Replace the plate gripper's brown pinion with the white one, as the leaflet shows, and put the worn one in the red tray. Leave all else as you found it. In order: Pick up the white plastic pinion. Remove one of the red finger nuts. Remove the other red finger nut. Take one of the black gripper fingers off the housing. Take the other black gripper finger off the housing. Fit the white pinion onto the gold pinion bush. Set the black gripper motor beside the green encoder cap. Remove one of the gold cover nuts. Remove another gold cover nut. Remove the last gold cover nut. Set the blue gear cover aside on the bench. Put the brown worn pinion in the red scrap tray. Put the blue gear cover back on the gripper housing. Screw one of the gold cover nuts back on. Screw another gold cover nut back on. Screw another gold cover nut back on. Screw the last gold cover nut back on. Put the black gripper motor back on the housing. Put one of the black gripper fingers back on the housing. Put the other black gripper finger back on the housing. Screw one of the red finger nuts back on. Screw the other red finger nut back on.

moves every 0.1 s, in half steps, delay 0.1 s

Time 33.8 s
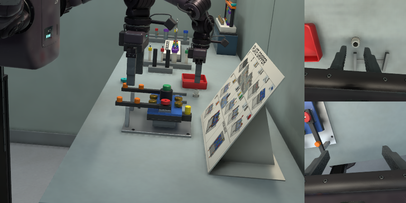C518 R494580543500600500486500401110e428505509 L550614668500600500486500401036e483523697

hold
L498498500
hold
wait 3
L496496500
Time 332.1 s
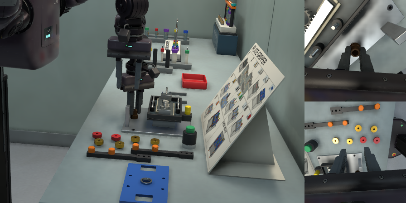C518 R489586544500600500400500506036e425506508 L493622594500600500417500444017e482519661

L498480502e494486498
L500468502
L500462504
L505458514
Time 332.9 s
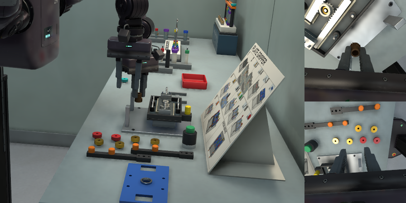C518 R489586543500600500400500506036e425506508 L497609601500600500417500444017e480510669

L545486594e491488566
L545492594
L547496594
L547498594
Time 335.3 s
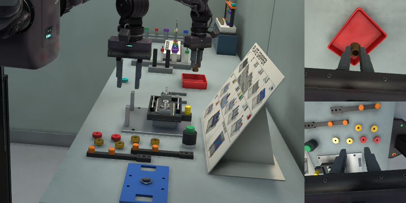C518 R490586544500600500400500506036e425506507 L552610710500600500417500444017e477524710

hold
hold
L496500498
L494500498
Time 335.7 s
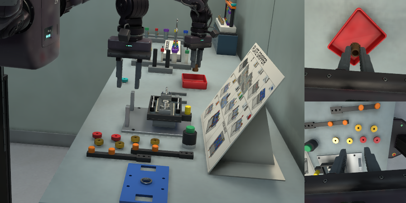C518 R490586544500600500400500506036e425506507 L552610709500600500417500444017e477524710

hold
hold
hold
L496524498
L496548498e510538503
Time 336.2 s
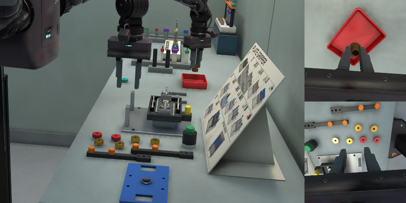C518 R489586544500600500400500506036e425506507 L552610709500600500417500444017e477524710

L496552500
L498544500
L498530500500500498500
L496518498e506522498
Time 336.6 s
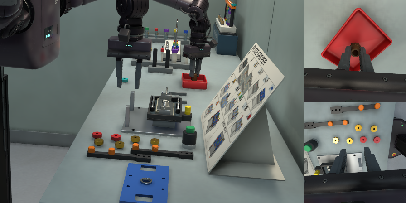C518 R490586544500600500400500506036e425506507 L552621709499600500417500444017e479531711

L494508500e506518496
L496502500
hold
hold
L496498500500500500519
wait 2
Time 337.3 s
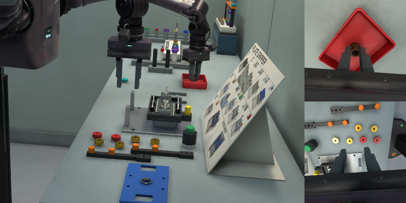C518 R489586544500600500400500506036e425506507 L551624709500600500417500444017e479533713

hold
hold
hold
L498480498
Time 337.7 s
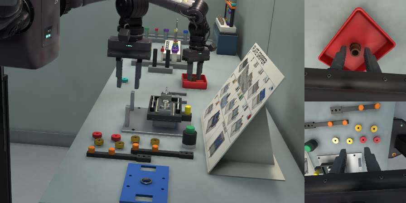C518 R489586544500600500400500506036e425506507 L551624709500600500417500444036e478533713

L498450498
L492422495
L484404493
L473400486
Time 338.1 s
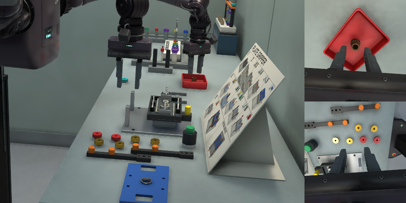C518 R490586544500600500400500506036e425506507 L551614709500600500417500444036e477528713

L458404477
L440418465e462448521
L427434456e454444523
L417452452e452456526
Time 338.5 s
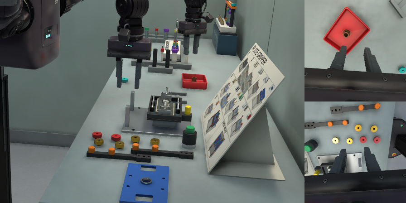C518 R489586544500600500400500506036e425506507 L543593704501600500417501444036e470517718

L410470447e454470529
L408484445e460482527
L408494445e466492526
L414498449e472496520
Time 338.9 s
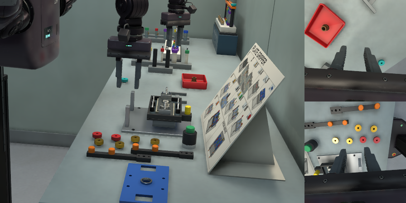C518 R489586544500600500400500506036e425506507 L524586692501600500417501444036e458510725

L425500456e481498515
L448500468e491500507
L477500486
L494502498
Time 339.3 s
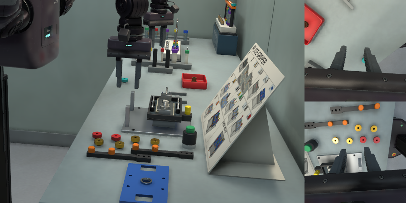C518 R489586544500600500400500506036e425506507 L509586683501600500417501444036e452510730

hold
hold
R504498472500530500540
R512498443500562500540
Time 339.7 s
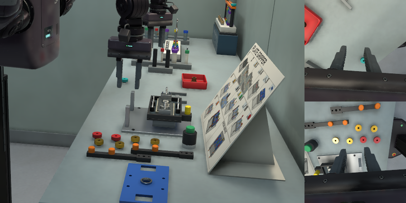C518 R490586544500600500400500506036e425506508 L509586682500600500417500444036e452510730

R518500423500586500540e497512492
R523502413500600500540e496500500
R523502411500604500540e502504498
R523504411498606500540e510514495
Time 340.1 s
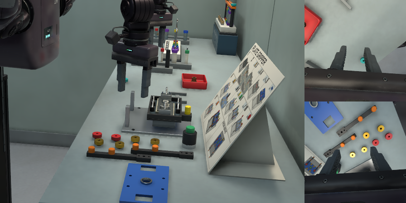C518 R494586528499600501422499562069e424508506 L509586682500600500417500444036e452510730

R521514413498606500534e516520495
R520524415498606500500e520522496
R520536419498606500500e524528496
R520548425498606498500e526532496
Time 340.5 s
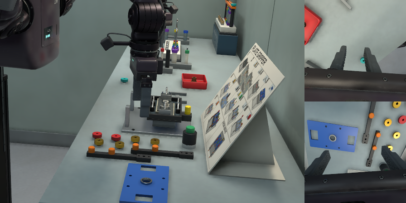C518 R499589509499600501492499600110e426512504 L509586682500600500417500444036e452510730

R517560437498606498500
R514568449498606500500
R509580463500606500500
R506584472498606498500
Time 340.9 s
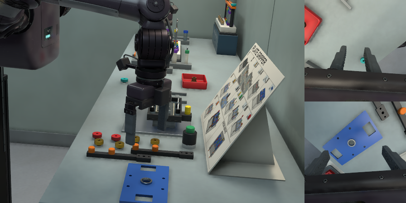C518 R504602494499600500568500574110e431520503 L509586682500600500417500444036e452510730

R501582484498606498500
R500574494500598500500
R498544500500560500500
hold
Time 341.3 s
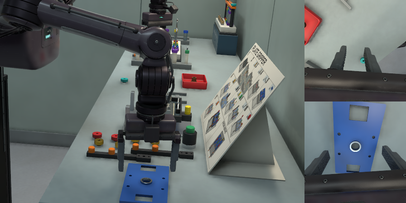C518 R505621490499600500600501503110e434531500 L509586682500600500417500444036e452510730

R498496502500502498500
R498496502
R498500502
R500514502
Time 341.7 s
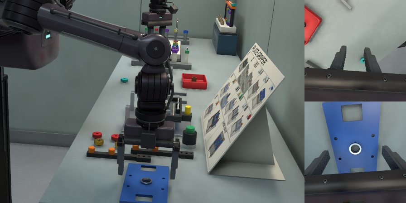C518 R505623490500600500600500495110e434532500 L509586682500600500417500444036e452510730

R498528504
R498526504498500500500
R498518502
hold
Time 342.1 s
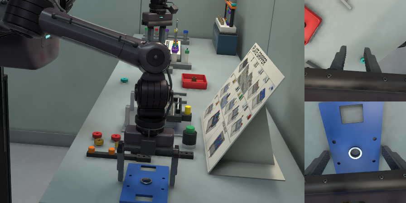C518 R505627490500600500600500495110e435534500 L509586682500600500417500444036e452510730

hold
R498500502500500500460
R498500502500500500460
R498498502500500500460
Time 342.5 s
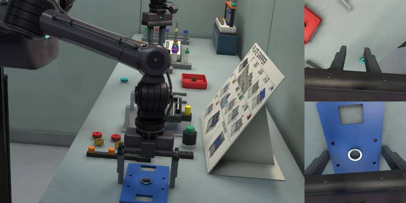C518 R505628490500600500600500495110e435535500 L509586682500600500417500444036e452510730

R498500502500500500460
R498500502500500500490
R498500502500500500490
R498494502500500500490
R498472504
R499442508
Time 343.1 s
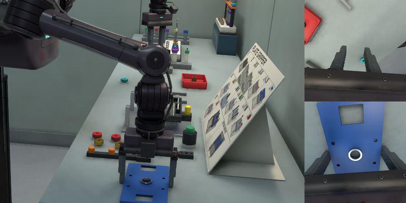C518 R505628490500600500600500495104e435535500 L509586682500600500417500444036e452510730

R502420524e498466506
R503414546e501462510
R507422569e507470513
R510438585e515466519
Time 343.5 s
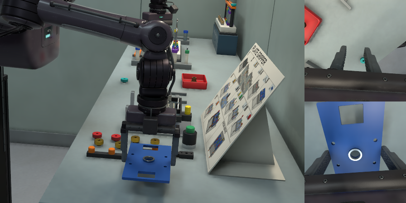C518 R506614496500600500600500495104e433528500 L509586682500600500417500444036e452510730

R511452595e522462526
R511464599e526468528
R510472601e530468532
R512476603e533470537
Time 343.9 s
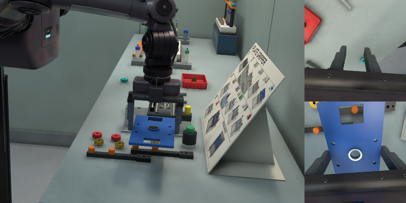C518 R508603515500600499600500495104e436521505 L509586682500600500417500444036e452510730

R510480603e535476537
R512486603e539474545
R512490603e540476549
R510492603e542486549
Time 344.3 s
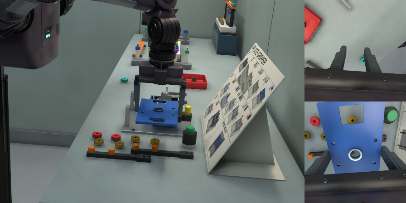C518 R511599538500600499600500495104e443515513 L509586682500600500417500444036e452510730

R510492603e544494549
R512494603e544496555
R512496603e541486567
R512498603e539486571
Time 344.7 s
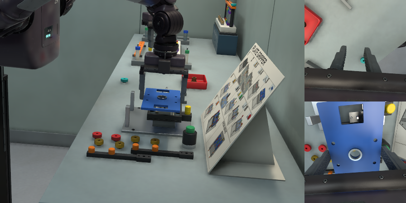C518 R514598561500600499600500495104e451512524 L509586682500600500417500444036e452510730

R510500603e541498571
R511504599e539508569
R510514585e534514561
R507524565e528518550
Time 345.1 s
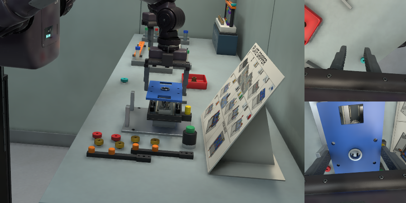C518 R517599584500600499600500495104e459511539 L509586683500600500417500444036e452510730

R501532534
R497532508
R496518496
R496504496
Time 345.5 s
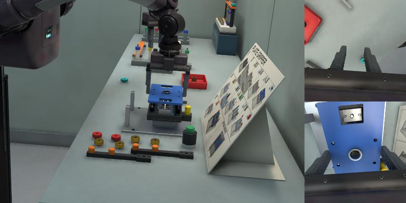C518 R518606594500600500600500495104e464515546 L509586683500600500417500444036e452510730

hold
hold
hold
R498498496
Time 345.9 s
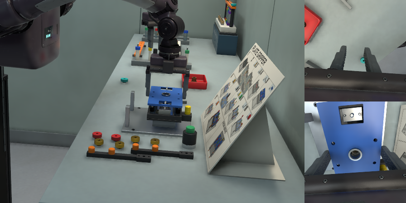C518 R518607594500600500600500495104e464515545 L509586683500600500417500444036e452510730

R498498494
R498500494
R498504496
R496506498
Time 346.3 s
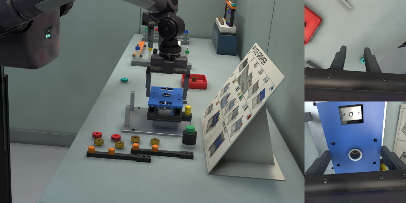C518 R518607593500600500600500495104e464515545 L509586682500600500417500444036e452510730

R496506500
R498506500
R498506498
R496506498
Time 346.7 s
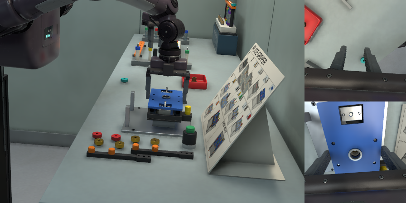C518 R518609593500600500600500495104e464516545 L509586683500600500417500444036e452510730

R496508498
R496510500
R496514500
R498498498
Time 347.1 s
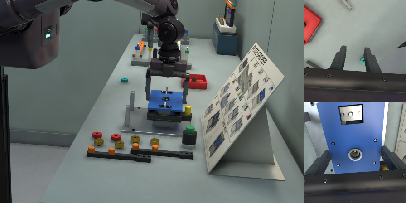C518 R518610593500600500600500495104e465517545 L508586683500600500417500444036e452510730

hold
hold
hold
hold
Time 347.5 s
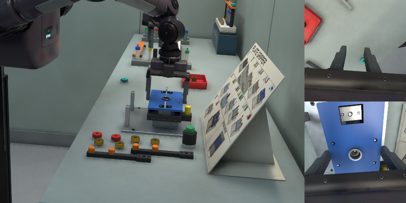C518 R518610593500600500600500495104e465517545 L509586683500600500417500444036e452510730

hold
R496492500
R496484500502502498500
R498480498
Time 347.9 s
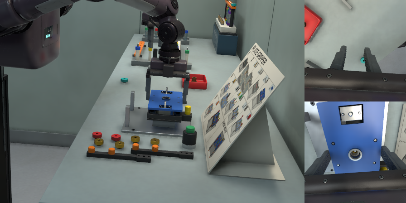C518 R518610593500600500600500495104e465517545 L509586683500600500417500444036e452510730

R498484498
R498490500
R498494500
hold
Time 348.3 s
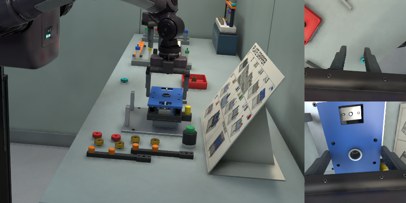C518 R518607593500600501600500494104e464516544 L509586682500600500417500444036e452510730

hold
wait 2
R496496496
hold
hold
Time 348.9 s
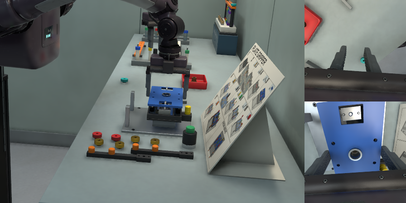C518 R518607593501600501600500494104e464516544 L509586683500600500417500444036e452510730

hold
R496500500
R496504500500500502500
R496506498
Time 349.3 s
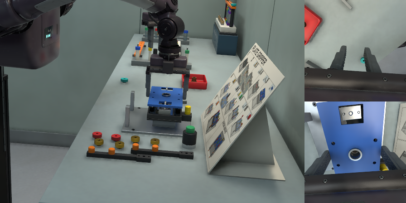C518 R518607593500600501600500494104e464516544 L509586683500600500417500444036e452510730

R498506498
R498508498
R496508498
R496506498
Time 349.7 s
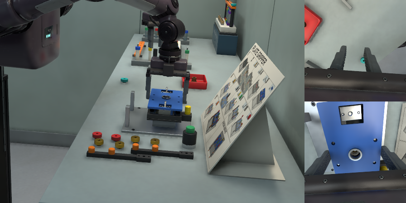C518 R518609593500600500600500494104e464517545 L509586683500600500417500444036e452510730

R496506498
R498506498
R498508498
R496508498
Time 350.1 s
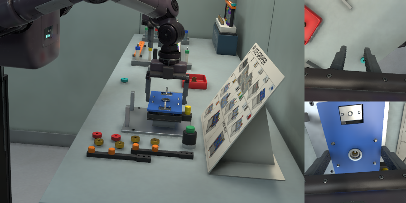C518 R518611593500600500600500494104e465518544 L509586683500600500417500444036e452510730

R496508498
R498506498
R498506498
R496506500
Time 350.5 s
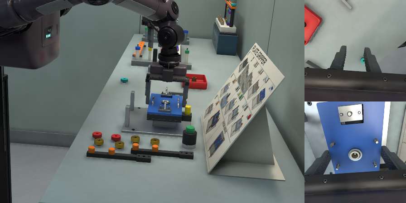C518 R518613593500600500600500494104e465519544 L509586683500600500417500444036e452510730

R496504500500500500500
hold
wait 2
R498498498
hold
